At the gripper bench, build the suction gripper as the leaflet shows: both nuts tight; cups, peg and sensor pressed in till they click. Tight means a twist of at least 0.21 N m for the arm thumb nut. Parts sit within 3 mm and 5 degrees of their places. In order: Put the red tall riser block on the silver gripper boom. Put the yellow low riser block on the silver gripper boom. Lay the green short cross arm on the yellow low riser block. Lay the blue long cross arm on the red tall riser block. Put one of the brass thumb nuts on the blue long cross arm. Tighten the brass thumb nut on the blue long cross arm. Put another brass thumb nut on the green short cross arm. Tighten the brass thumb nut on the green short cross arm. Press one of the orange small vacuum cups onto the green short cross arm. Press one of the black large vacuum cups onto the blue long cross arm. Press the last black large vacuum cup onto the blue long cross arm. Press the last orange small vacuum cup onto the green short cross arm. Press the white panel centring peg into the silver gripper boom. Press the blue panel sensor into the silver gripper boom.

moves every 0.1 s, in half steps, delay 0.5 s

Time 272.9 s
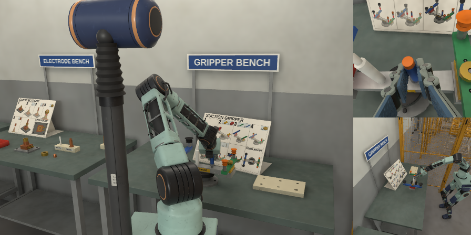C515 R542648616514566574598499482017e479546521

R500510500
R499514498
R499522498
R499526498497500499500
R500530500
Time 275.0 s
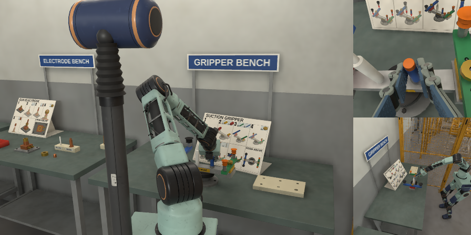C515 R542649616514566574598499482025e479546521

hold
R502502499
hold
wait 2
R497486488e491490488
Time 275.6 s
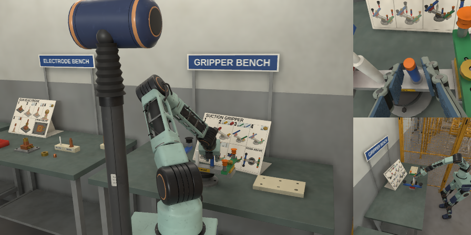C515 R542649616514566574598499482035e480546521

R494468474500500500540
R492446464500500500540
R496428458500500500540
R503422458500498500540
R514424454500500500535e524436432
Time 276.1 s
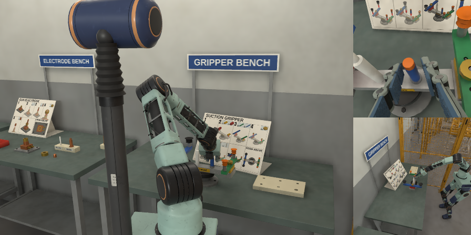C515 R542649616514566574598499482035e480546521

R529440437e527444433
R541456419e536450434
R547462408e543452429
R549464407e546454421
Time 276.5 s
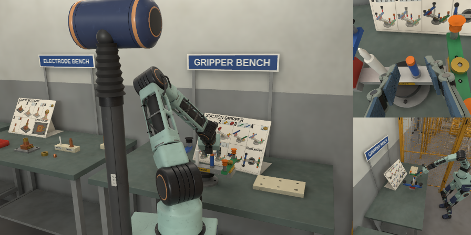C515 R541638609514566574598499482055e479536512

R547464408500498500500e551458413
R545464409e555462405
R541468419
R532474435
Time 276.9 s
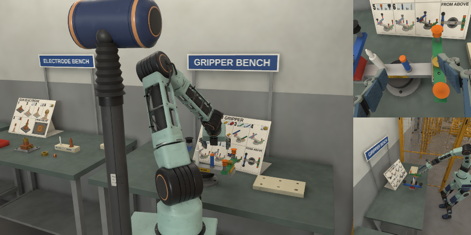C515 R547625595515566574598498482090e485523496

R524482458
R516490474
R508498488
hold
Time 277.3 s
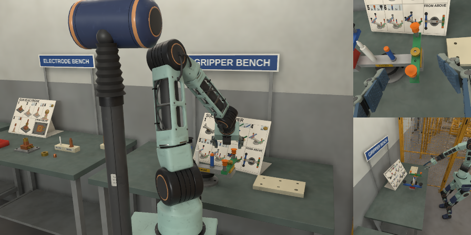C515 R557616574514565575598499483090e496514477

hold
hold
hold
R500498500
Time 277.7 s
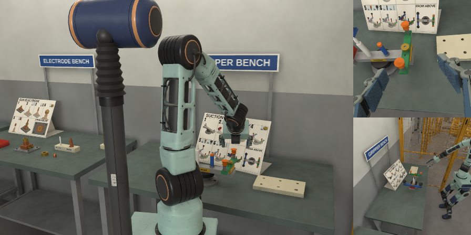C515 R562612563514565574598499483090e505511462

R500496500
hold
hold
hold
hold
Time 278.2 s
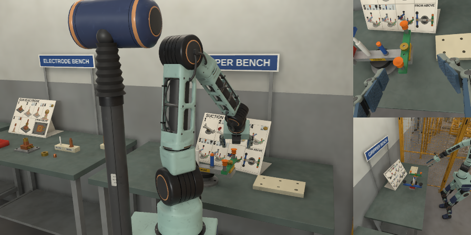C515 R563612563514566574598499482090e505511462

hold
hold
hold
hold
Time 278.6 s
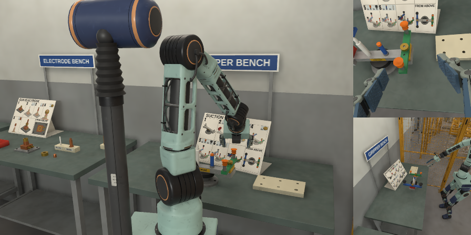C515 R563612563514566574598499482090e506511461

hold
hold
hold
hold
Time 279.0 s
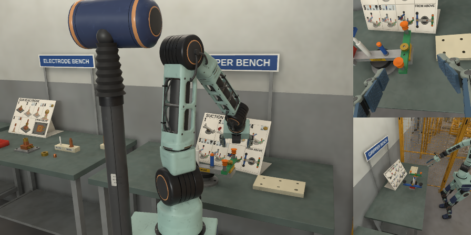C515 R563612563514566574598499482090e506511461

hold
hold
hold
hold
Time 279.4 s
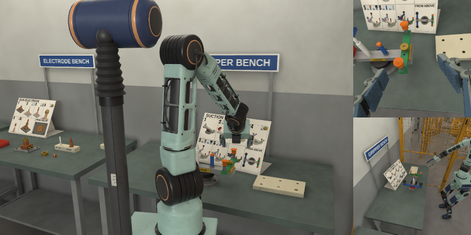C515 R563612563514566574598499482090e506511461

done
